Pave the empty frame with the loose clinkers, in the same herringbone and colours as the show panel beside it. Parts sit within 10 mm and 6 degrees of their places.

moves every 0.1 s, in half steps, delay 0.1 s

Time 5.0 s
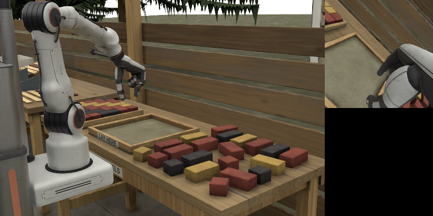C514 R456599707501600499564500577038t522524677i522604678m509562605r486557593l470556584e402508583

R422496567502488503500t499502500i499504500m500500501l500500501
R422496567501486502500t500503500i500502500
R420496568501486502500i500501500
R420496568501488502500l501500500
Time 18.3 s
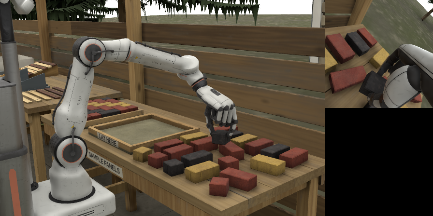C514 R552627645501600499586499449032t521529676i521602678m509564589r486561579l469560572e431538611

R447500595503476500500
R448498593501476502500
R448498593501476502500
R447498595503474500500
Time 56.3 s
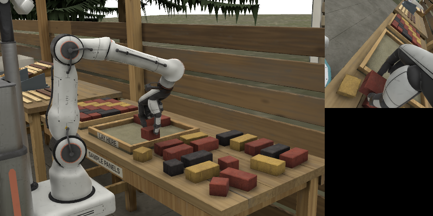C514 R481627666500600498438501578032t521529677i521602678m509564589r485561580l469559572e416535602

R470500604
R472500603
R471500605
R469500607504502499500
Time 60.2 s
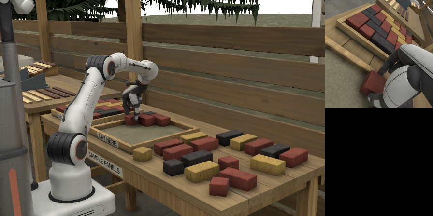C514 R454643772500600500440500580032t521530677i521602678m509564588r485561580l469559572e435560655

R500502497t500510498i501490498
R500502497t500499500i500501500
Rt500499500i500502500
Rt500499500i500503500
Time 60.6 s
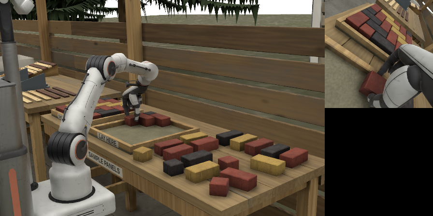C514 R454644772500600501440499580035t521527677i521603678m509564588r485561580l469559572e435561656

Ri500503500
Rt500496499i500506500m500499503r500499502l500499502
Rt500497499i500507500m500499508r500498506l501497504
Rt500499500m500497511r500498505l501497507
Ri500505500m500498510r500498509l501499504
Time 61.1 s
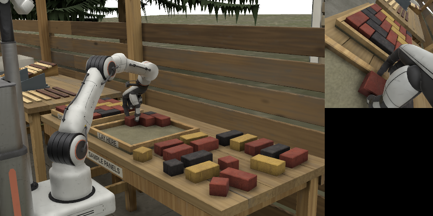C514 R454644772500600501440499580040t521523676i521607678m509563592r486559582l469558574e435561656

Rt500502501m500500508l501500503
Rm500501505r500499507l501500502
Rt500501500i500502501m500501504r500500503l500500502
Ri500501501r500500503l500500502
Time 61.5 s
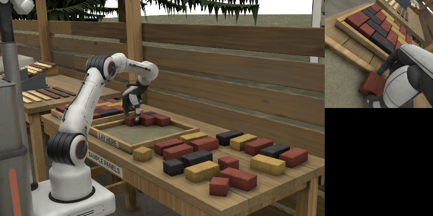C514 R454644772500600500440500580040t521525677i521610678m509561603r486557591l470556580e435561656

Rl500500502
R499498498t500499500i500502501l501500502
R499482498i500502500l501500502
R501462494l501500502
R513440484i500498500
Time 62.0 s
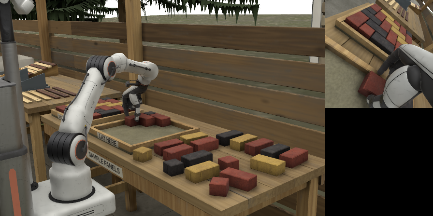C514 R454643772500600500440500580041t521524677i521612679m509562605r486557594l469556583e435561656

R530432467500502500500i500498500
R551448447500504500500
R567476431t500502499i500497499
R574494424498504501500t500501500
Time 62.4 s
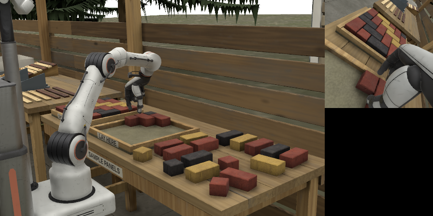C514 R460631766500600501441500581040t521524677i521610679m509562605r486557594l470556584e436556650

R579498421498506501500
R577500422497506500500
R577500422497504500500
R577502422497504500500
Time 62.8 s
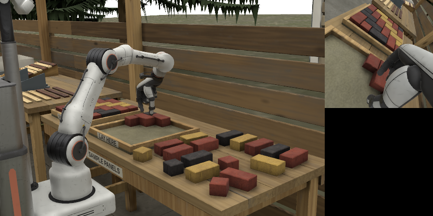C514 R476630749500600501444499583038t521525677i521607678m509562605r486557594l470556584e439552641

R578502419497504500500
R576500420497504500500
R576502423498506501500
R578502423
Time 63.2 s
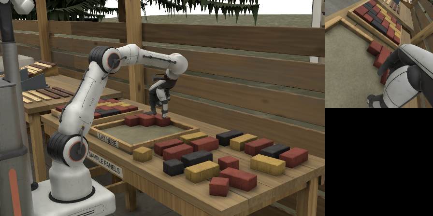C514 R492631733500600500447500585038t521525677i521607678m509562605r486557594l470556584e443550634

R577502422499504498500
R579500421499506498500
R576502423
R577504422497504500500
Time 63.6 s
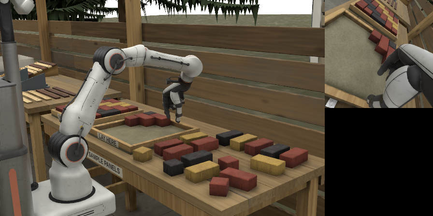C514 R509631716500600501450499587038t521525677i521607678m509562605r486557594l470556584e448550628

R574506424497504500500
R565512433497504500500
R554518445
R537518462
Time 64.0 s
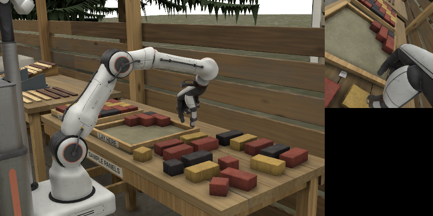C514 R525633700500600501453499588038t521525677i521607678m509562605r486557594l470556584e455552624

R523512477
R508506490
hold
hold
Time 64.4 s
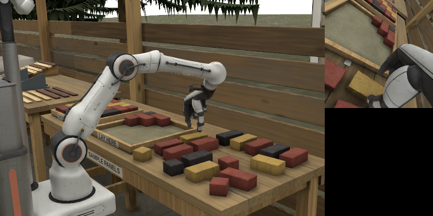C514 R530636694500600500453500588038t521525677i521607678m509562605r486557594l470556584e459554623

R499498498
R499502498
R497518500500502500500
R497536500
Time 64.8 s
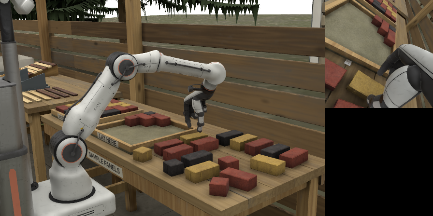C514 R530637694500600500453500588038t521525677i521607678m509562605r486557594l470556584e459554623

R497542500
R499538498
R499528498
R499518498
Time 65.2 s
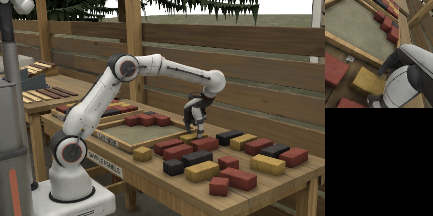C514 R530645695500600499454500589038t521525677i521607678m509562605r486557594l470556584e460555624

hold
hold
hold
R499498498t500506500i500495501
Rt500512500i500490501
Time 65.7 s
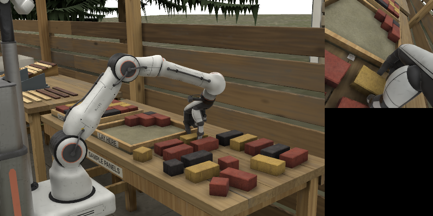C514 R530647695500600500454500589038t521525677i521607678m509562605r486557594l470556584e460556624

Rt500513500i500488500
Rt501507499i501493499r500500499
Rt502520495i503479495m500500496r500500496l500500498
Rt503534490i504466490m500499495l501500496
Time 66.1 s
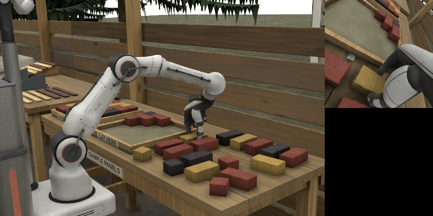C514 R530647694500600500454500589033t521529678i521604679m509562605r486557594l470556584e460556624

Rt503539489i505462488r500500496l501501496
Rt503541488i505461487m500500495r500500496l501501496
R499498498i506461488m500500495r500500496l501501497
Rr500501496l501501497
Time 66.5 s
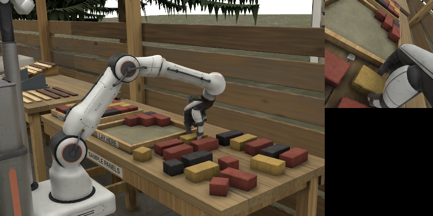C514 R530647694500600500454500589031t521530677i521602678m509561599r486557588l470557579e460556624

Rm500500496r500501496l500501497
Rm500500496r500501496l500501497
hold
R496500501t504540488m500501496r500501496l500501497
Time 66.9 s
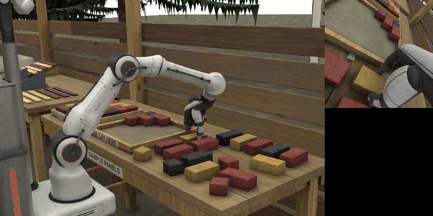C514 R530647694500600500454500589031t521530677i523602679m509561593r486558583l470558575e460556624

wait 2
Rm500502498r499502499
hold
R498496501
R498484501
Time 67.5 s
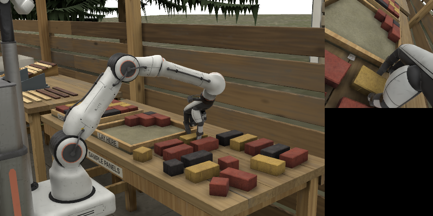C514 R530647694500600500454500589032t521530677i523602679m509564589r486560580l469559573e460556624

R498464501
R499430498t505540488r500501499
R494404502
R467412518
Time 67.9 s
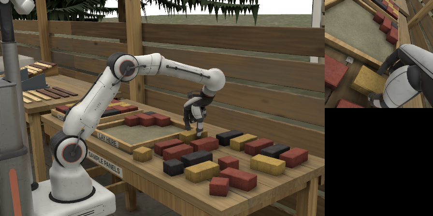C514 R530641695500600500454500589032t521530677i523603679m509564589r486560580l469559573e459554623

R439436538500498500500
R419466552500496500500
R411482557500496500500
R408496557500496500500
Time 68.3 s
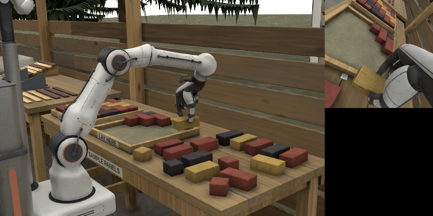C514 R519627702501600500453500588032t521530677i523603679m509564589r486561580l469559573e451549623

R410498556501494502500
R410498556
R410498556501496502500t506540488
R407496555503494500500
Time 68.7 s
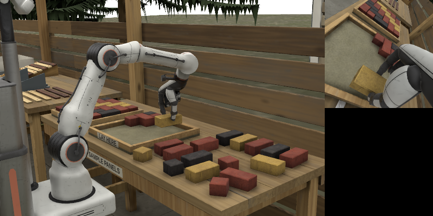C514 R500628715500600499450501586032t521530677i523603679m509564589r486561580l469559573e441545625

R411496555
R410496556501496502500
R410498556501494502500
R410498556
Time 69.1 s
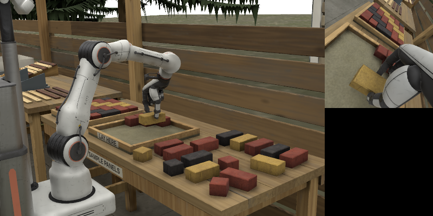C514 R480628728500600499447501585032t523530677i523603679m509564589r486561580l469559573e434543627

R410496556503496500500
R411496555503496500500
R410498556503496500500
R412498556503496500500
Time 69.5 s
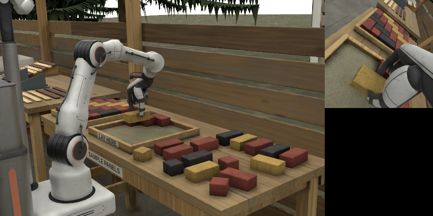C514 R461629741500600499444501583032t523530677i523603679m509564589r486561580l469559573e429543631

R412496556503496500500
R419494549503496500500
R434496539
R456494528503498500500
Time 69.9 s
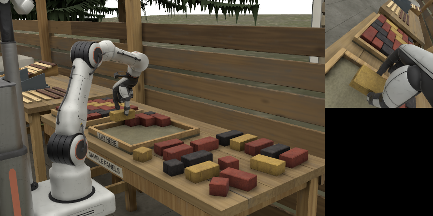C514 R442630753501600499441501581032t523530677i523603679m509564589r486561580l469559573e425545637

R473494517
R487494506
R497494500
R502494499501500502500t503540488
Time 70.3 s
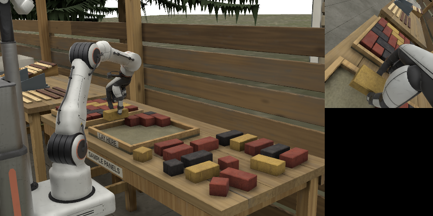C514 R435630758501600499440501580032t523530677i523603679m509564589r486561580l469559573e423546639

hold
hold
R502498499
R504504499500498500500
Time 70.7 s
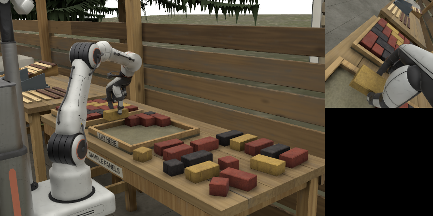C514 R435630758500600500440500580032t523530677i523603679m509564589r486561580l469559573e424546639

R504514499
R502520499
R500530497
R500536497
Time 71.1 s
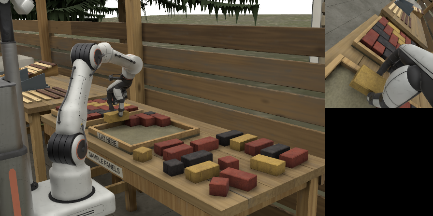C514 R436634759500600499440500580032t523530677i523603679m509564589r486561580l469559573e424547641

R500536500
R500528503
R500516503
R500508500t502530493i502470492
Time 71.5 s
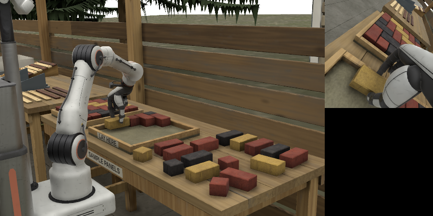C514 R436643759500600499440501580032t523530677i523603679m509564589r486561580l469559573e425548643

R500502500t500510498i500490498
Rt500499500i500501500
R502502499i501502500
Rt500500499i501503501
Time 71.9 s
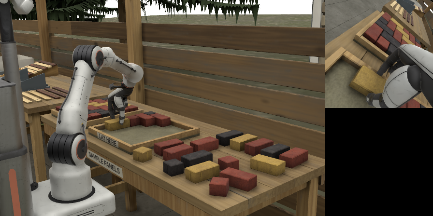C514 R436644760500600500440500580035t523527677i523602678m509564589r486561580l469559573e426549644

Rt499500499i500504500
Rt499496500i499506500m500499503r500499502l500499502
Rt499497500i499507500m500499508r500496504l500499504
Rt498498500i498506500m500499508r500497509l500498504
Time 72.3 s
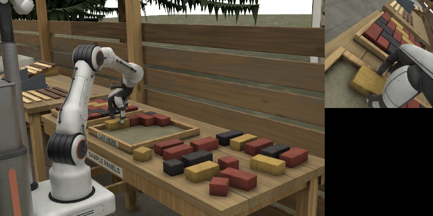C514 R436644760500600500440500580039t523524677i523606678m509563590r486560581l469559573e426549644

Rt499501500i498505500m500500509r500500506l501498508
Rt499502500m500500508r500500505
Rm500499507r500500503l500500504
Rm500499505r500500503l501500502
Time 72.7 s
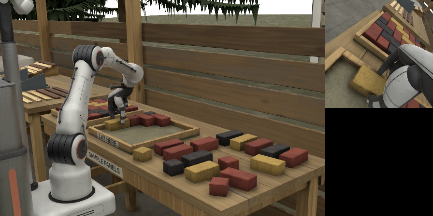C514 R436644760500600500440500580040t522524677i521610678m509563602r486558589l469556582e426549644

R499498496t500499500i499503500r500500503l501500502
R499482496r500500503
R501462494500502500500i500501500l500499502
R512440479500506500500i501497500r500499502
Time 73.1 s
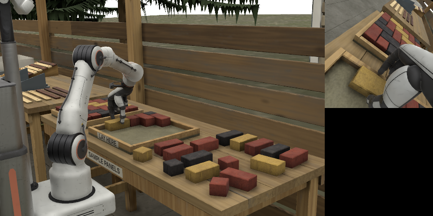C514 R436641760500600500440500580042t521524677i520613678m509562605r486558592l470556584e425548643

R525432458500512500500t500496500i501500500
R540448431500518500500t500490500i501506500r500500501
R550478414500522500500t500486500i500513500l501500500
R555494408500524500500t500483500i500516500
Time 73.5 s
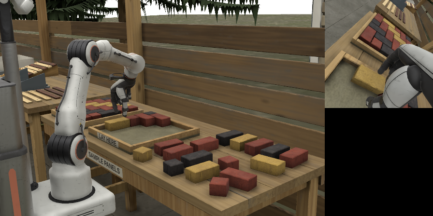C514 R442630749500600501449499586049t521518677i521615678m509562605r486557594l469555585e423543633

R557498404497526500500t500482500i500517500
R559500403497526500500t500485500i500514500
R557502404497526500500
R556502405497528500500
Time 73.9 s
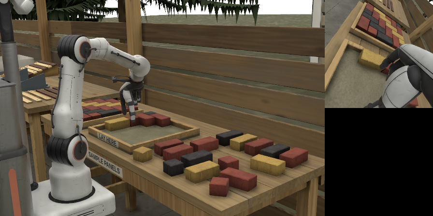C514 R455630729500600501466499594080t521497677i521636678m509562605r486557594l470555585e419537616

R557500407497528500500
R559500403497530500500
R559502406496530498500
R557502404496530498500
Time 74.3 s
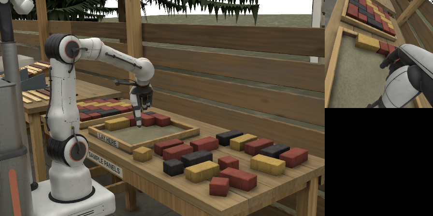C514 R467630708499600502488498599083t521495677i521637678m509562605r486557594l470555585e412535603

R559502406496530498500
R559502406497530500500
R559502406497530500500
R559500406496530498500
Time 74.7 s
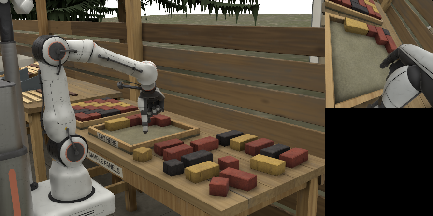C514 R479631688499600502511498599083t521495677i521637678m509562605r486557594l470555585e403535595

R559500406496530498500
R560502404496530501500
R560502404496532501500
R559502406496532498500
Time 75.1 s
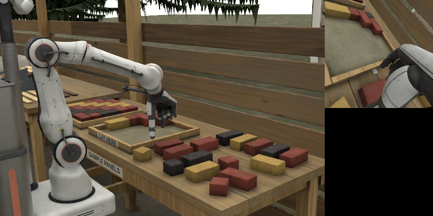C514 R491631668499600502533499594083t521495677i521637678m509562605r486557594l470555585e396536593

R560502404496530498500
R560500407496528498500
R559502406496528498500
R560502404497528500500
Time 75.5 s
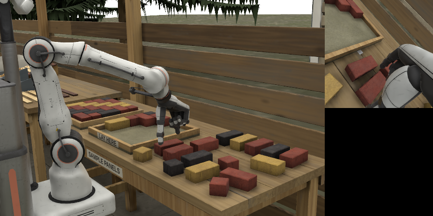C514 R503631647500600502553499584083t521495677i521637678m509562605r486557594l470555585e393536595

R560502404496528501500
R560500407496528501500
R559500406496528498500
R560502407496524498500
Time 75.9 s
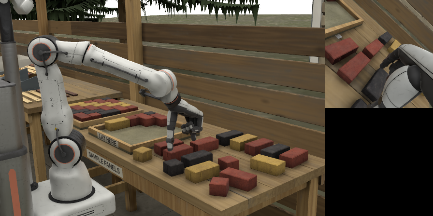C514 R516631627499600501570500571083t521495677i521637678m509562605r486557594l470555585e398535599

R560506407497524500500
R554514416497520500500
R544520430496516498500
R530520452496510498500
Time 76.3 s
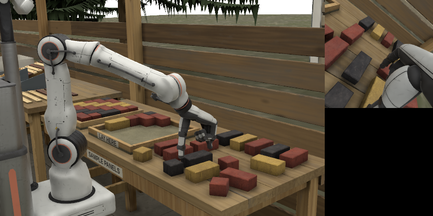C514 R527633608499600501581500559083t521495677i521637678m509562605r486557594l470555585e406535599

R519514472
R510508486
hold
hold
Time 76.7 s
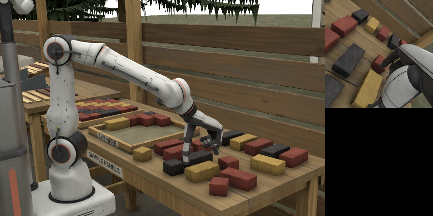C514 R530636602500600500582500557083t521495677i521637678m509562605r486557594l470555585e411535598

hold
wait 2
R501500502
hold
hold
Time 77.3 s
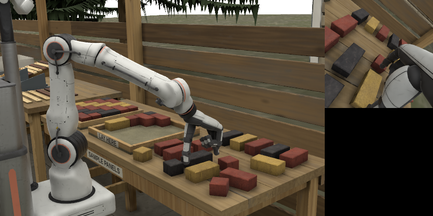C514 R531636602500600500582500557083t521495677i521637678m509562605r486557594l470555585e411535598

hold
R502518499500502500500
R503538498
R502546499
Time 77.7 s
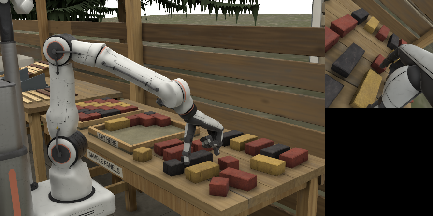C514 R531637602500600500583500556083t521495677i521637678m509562605r486557594l470555585e412535598

R499538498
R497526500
R498516501
R500506500
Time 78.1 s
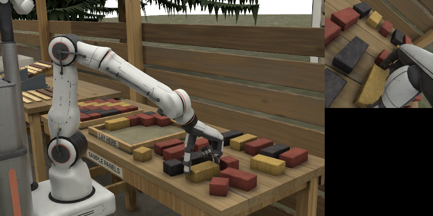C514 R531646602500600500583500556083t521495677i521637678m509562605r486557594l470555585e416535597

R500502500
hold
Rt500502500i500498500
Rt500508500i500493500
Ri500489500
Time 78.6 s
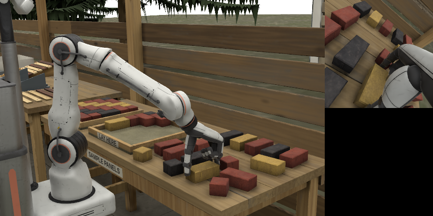C514 R531647602500600500583500556082t521496677i521636678m509562605r486557594l470555585e417535597

R500500500t500499500i500490500
Rt500513502i500489502m500500498r500500498l500500498
Rt501530502i501475502m500499495r500500496l500500496
Rt502544500i502464500r500500496l501500496
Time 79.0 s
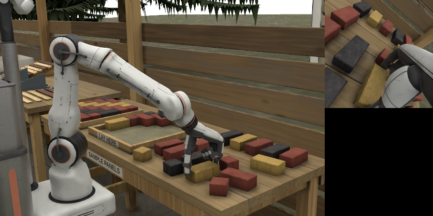C514 R531647602500600500583500556079t521496677i521631678m509562604r486557593l470555584e417535597

Ri503463499m500500495r500500496l501501496
Rm500500495r500500496l501501496
Ri502462499r500500496
Rm500500496r500501496l500501497
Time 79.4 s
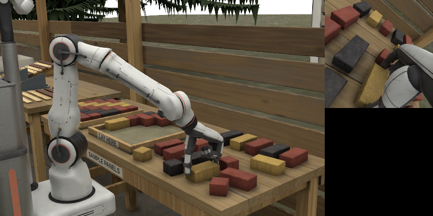C514 R531647602500600500583500556076t521499677i522632679m509561597r486557587l470556579e417535597

R498496501m500500496r500501496l500501497
R498482501
R498462501m500501496r499501496l500501497
R500428500
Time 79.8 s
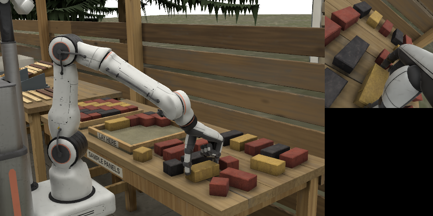C514 R531646602500600500583500556076t522499677i521632679m509561593r486558583l470557575e416535597

R495404506
R479410536m500502498r500502498l500501498
R460438569
R450468589
